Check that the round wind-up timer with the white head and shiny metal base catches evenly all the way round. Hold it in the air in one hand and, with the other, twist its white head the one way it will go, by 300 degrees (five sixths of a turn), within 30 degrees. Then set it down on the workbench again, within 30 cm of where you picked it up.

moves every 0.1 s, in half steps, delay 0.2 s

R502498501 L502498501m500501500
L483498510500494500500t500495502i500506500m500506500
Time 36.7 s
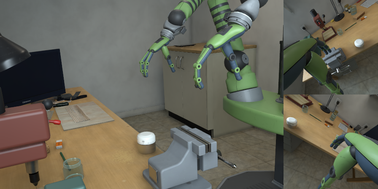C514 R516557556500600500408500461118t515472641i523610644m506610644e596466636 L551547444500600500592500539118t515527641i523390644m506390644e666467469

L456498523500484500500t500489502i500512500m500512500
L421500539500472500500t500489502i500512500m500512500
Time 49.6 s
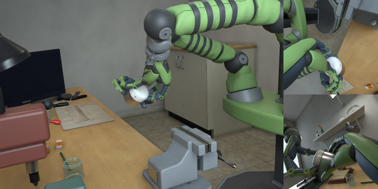C514 R488560466506513401430430487066t514494645i523575644m506575644e533516593 L493554461436554554426438474062t516497646i523420644m506420645e599503457

L504496506431556556500
L504496506424562562500
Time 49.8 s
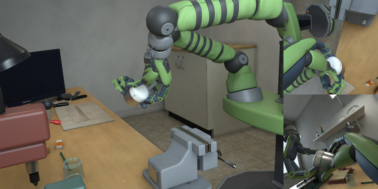C514 R488560466506512401430430487066t514494645i523575644m506575644e533516593 L493554461435554554432427492062t516497646i523420644m506420645e603498459

Rt503522504m500488497 L504498506420566566500
L505498504418568568500
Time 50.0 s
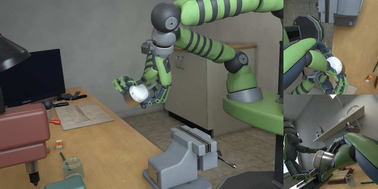C514 R488560466506512401430430487066t513494645i523575644m506575644e533516593 L493554462435554554447418519062t516497646i523420644m506420645e609492461

L505498504415570569500
L505498504415570569500
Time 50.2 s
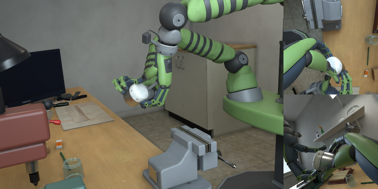C514 R488560466506512401430430487065t514495646i523575644m506575644e533517593 L494555462436554554469417546062t516497646i523420644m506420645e615486462

R502498501 L505498504417570569500
L505498504417570569500t499477502m500511497
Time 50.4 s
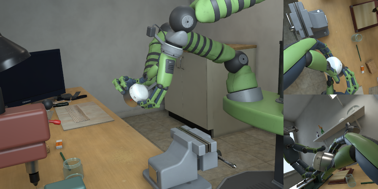C514 R488560466506512401430430487064t514496646i523574644m506575644e533517593 L494555462436555554495427568062t516497646i523420644m506420645e622481464

L505498504418570572500
L505498504418570572500
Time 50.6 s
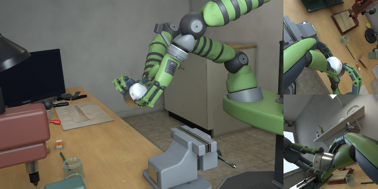C514 R488560466506512401430430487064t514496646i523574644m506575644e533517593 L494555462436555554529453583062t515497646i523420644m506420645e626479464

L505500504418570572500e489498515
L503498503419570570500
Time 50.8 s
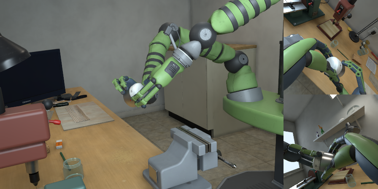C514 R488560466506512401430430487064t515496646i523574644m506575644e533517593 L495556462436555554552480583062t515497646i522420644m505420645e629477464

Rt503520503i498482495 L503498503419572570500
L502498501419572570500
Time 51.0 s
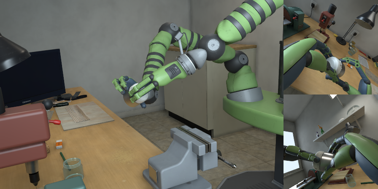C514 R488560466505512401430430487064t515496646i523574644m506575644e533517593 L495556462436555553569510572062t515497646i522420644m505420645e627477466

L503500499419572570500e444550464
Rt500520503m500490497 L503500499419572570500
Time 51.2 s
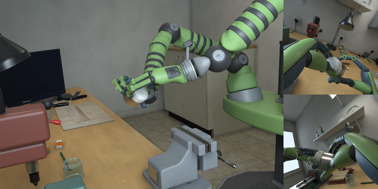C514 R488560467505512401430430487064t517495646i523574644m506574644e533516593 L495556462436556553576532557062t515497646i522420644m505420644e624480464

L500498500419572570500
L500498500419572570500t499477502i499519496
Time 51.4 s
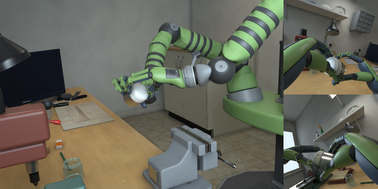C514 R488560466505512401430430488065t517495646i522575644m506574644e533516593 L495556461436556553574563524062t515498646i522421644m505420644e620484461

L498498499419574570500
Rt499520503 L498498499419574570500
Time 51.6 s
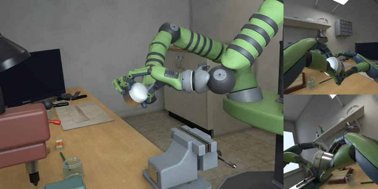C514 R488560466505512401430430488065t517495646i522575644m506574644e533516593 L495556461435555553566575501062t515498645i523421644m505420644e615489458

L496496498419572570500
L496496498419572570500
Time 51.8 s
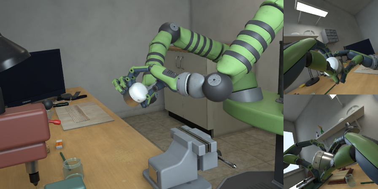C514 R488560466505512401430430488065t516495646i522575644m506574644e533516593 L494556461436555553541584464062t515498645i523421644m505420644e611494455

L496494498420572568500
L496494500420570566500
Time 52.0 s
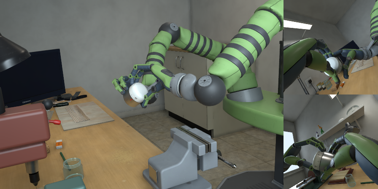C514 R488560466505512401430430488065t515494646i523575644m506575644e533516593 L494556461435555553516578439062t515498645i523421644m506420644e606500454

L496492500424566564500
L497492503430560558500
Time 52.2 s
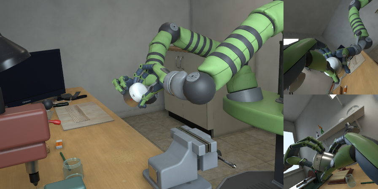C514 R488560466505512401430430487065t515494646i523574644m506575644e533516593 L494556460436555554489563423062t515498645i523421644m506420644e601505453

L497490503440552551500
Rt500519503i499482496m500490498 L497490503450542542500
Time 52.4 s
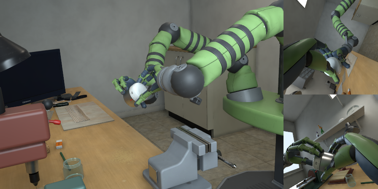C514 R488560466505512401430430487065t515494646i523574644m506574644e533516593 L494556460436555554467543416062t515498645i523421644m506420644e597509454

L498492504467528527500
L498492504483516515500
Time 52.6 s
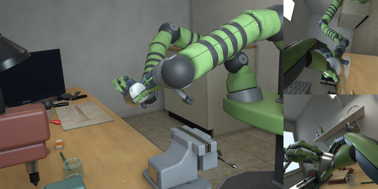C514 R488560466505512401430430487065t515494645i523574644m506575644e533516593 L494556460436555554453527416062t515498645i523421644m506420644e595512455

hold
hold
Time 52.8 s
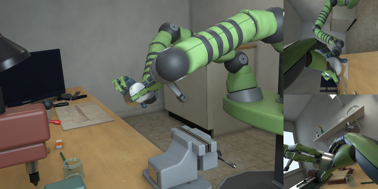C514 R488560466505512401430430487065t515494645i523574644m506575644e533516593 L494556460436555554449522417062t515498645i523421644m506420644e594512456

L500494504
hold
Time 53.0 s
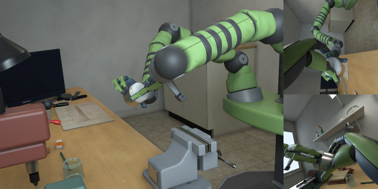C514 R488560467505512401430430488065t515494645i523574644m506575644e533516593 L493556460436555554449521417062t515498645i523421644m506420644e593513456

Rt500509502i499491498m500495499
R504498502t500499500i500499500m500499500
Rt500499502i500501500m500501500
R503498503t499496499i500501500m500502500
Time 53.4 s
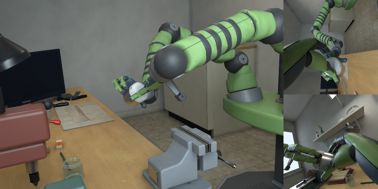C514 R488560467505512401430430488067t515493645i523575644m506575645e533516593 L493556460436555554449521417062t515498645i523421644m506420644e593513456

Rt500502500i500502500m500503500
Rt500497498i500502500m500503500
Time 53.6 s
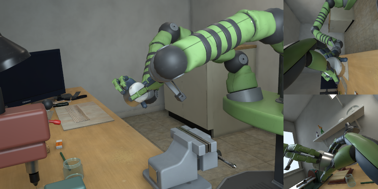C514 R488560467506513401430430487068t516493647i523576644m506576645e533516593 L493555460436555554448521417062t514498645i523421644m506420644e593513456

R499496517t500491499i500513500m500512500
R498492540t500486498i500522499m500518499
